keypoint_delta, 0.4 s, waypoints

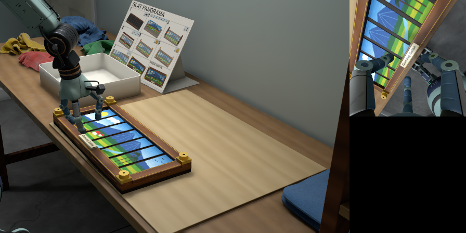R -249 646 1312, 17 98 8, -83 18 -52, 67, tips 0 -42 147, 36 21 147, -35 20 146. Base. Camera 1561, 1 43 90, 100 -2 0

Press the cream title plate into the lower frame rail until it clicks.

R500433500503501502495501498t500499500i502501500m498501500 B500501500
